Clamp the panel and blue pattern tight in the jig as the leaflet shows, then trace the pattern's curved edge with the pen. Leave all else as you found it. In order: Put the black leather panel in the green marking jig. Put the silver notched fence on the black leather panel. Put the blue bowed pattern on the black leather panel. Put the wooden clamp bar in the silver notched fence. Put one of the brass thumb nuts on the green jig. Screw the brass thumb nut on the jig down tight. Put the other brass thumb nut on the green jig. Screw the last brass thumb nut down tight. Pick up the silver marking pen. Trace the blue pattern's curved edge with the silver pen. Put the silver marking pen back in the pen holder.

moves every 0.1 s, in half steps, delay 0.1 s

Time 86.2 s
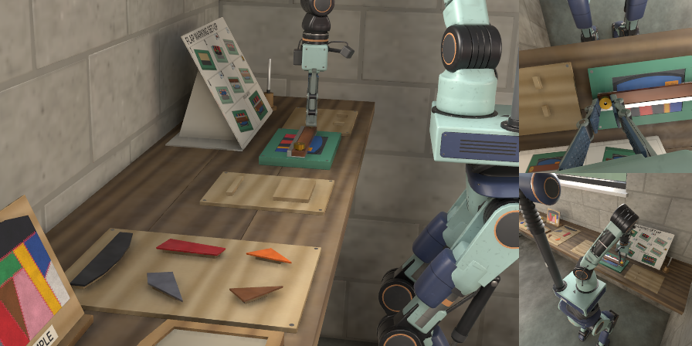C517 R536617744500600500476500403024e603492757

R500502500500608500500
R500502500500610500500
R500502500499608498500
R500502500499612498500
R500502500502610499500
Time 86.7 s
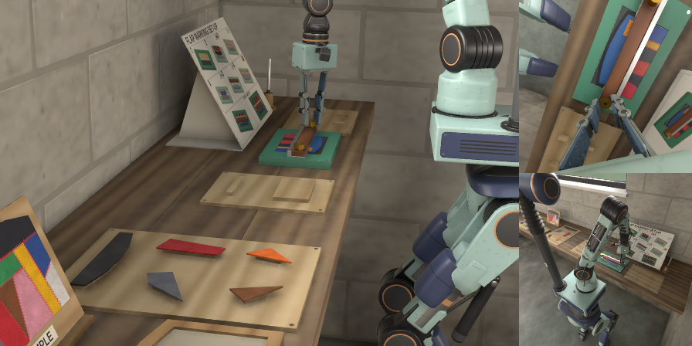C517 R536617744500600499404500472024e600487745

R498502501502610499500
R498502501499608498500e491494479
R498502501499610498500
R498502501500612500500
R498502501500610500500
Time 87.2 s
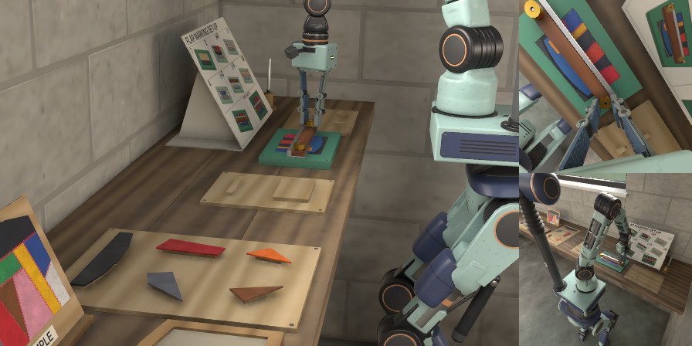C517 R536617744500600500421500561024e598485739

R498502501500610500500
R498502501500610500500
R498502501500610500500
R498502501500612500500e497500490
R500502503500610500500
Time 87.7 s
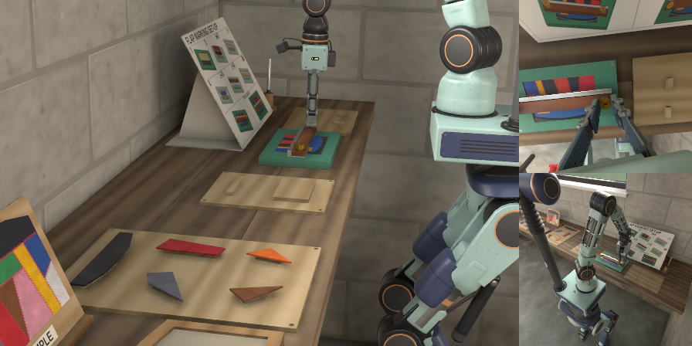C517 R536617744500600500523500597024e596484732

R500502503498610501500
R500502503498612501500
R498500501500610500500
R498500501499612498500
R500500503500610500500
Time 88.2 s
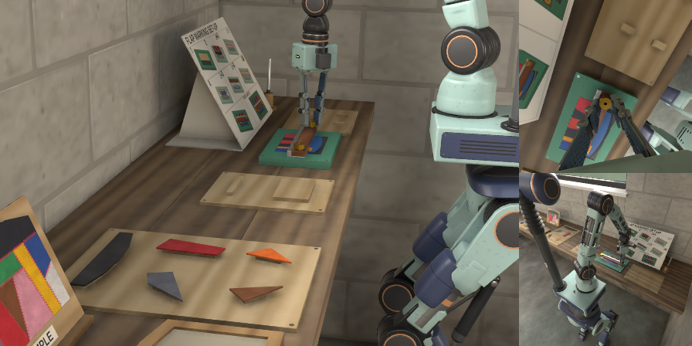C517 R536617744500600500592500538024e595484729

R500500503500610500500
R500500503500610500500
R498500501500608500500
R498500501500610500500
R500500503500610500500
